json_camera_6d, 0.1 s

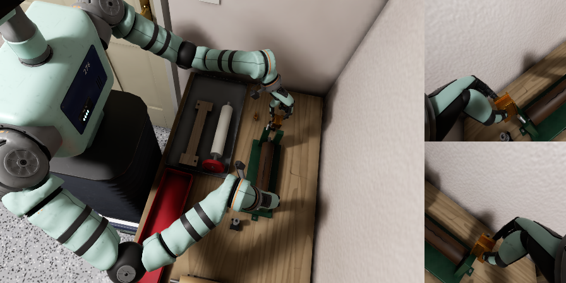R 155 173 836, 3 24 97, 97 21 -8, 14, tips 13 21 104, 13 57 105, 6 38 53. L 221 -85 940, -7 62 78, -97 -21 9, 14, tips 13 -22 104, 12 -58 105, 5 -38 53. Base. Camera 1795, 2 -44 -90
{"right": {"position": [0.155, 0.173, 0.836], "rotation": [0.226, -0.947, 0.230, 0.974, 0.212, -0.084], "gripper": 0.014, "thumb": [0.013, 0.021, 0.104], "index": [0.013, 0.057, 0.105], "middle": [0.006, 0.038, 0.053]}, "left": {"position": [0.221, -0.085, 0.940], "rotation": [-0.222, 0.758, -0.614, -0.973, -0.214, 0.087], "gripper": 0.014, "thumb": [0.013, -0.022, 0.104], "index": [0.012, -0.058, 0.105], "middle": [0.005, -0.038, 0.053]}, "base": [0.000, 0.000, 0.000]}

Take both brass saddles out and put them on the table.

{"right": {"position": [0.139, 0.155, 0.831], "rotation": [0.226, -0.951, 0.211, 0.974, 0.214, -0.078], "gripper": 0.000, "thumb": [0.015, 0.041, 0.098], "index": [0.016, 0.037, 0.099], "middle": [0.006, 0.037, 0.053]}, "left": {"position": [0.215, -0.104, 0.919], "rotation": [-0.219, 0.742, -0.633, -0.973, -0.214, 0.086], "gripper": 0.000, "thumb": [0.015, -0.042, 0.098], "index": [0.015, -0.038, 0.098], "middle": [0.005, -0.037, 0.053]}, "base": [0.000, 0.000, 0.000]}
